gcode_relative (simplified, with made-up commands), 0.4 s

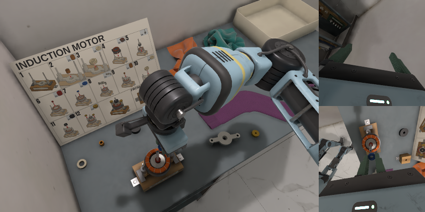R 422 -377 1003, 0 1 -100, 62 -78 0, 19. L 172 197 652, 63 -16 -76, 18 98 -6, 110. Base. Camera 400 -170 1507, 8 -54 -84, -99 -15 0

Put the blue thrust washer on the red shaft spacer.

T1 G91 G1 X9.1 Y8.8 Z-6.2 A0.0 B0.0 C0.0 S9.7
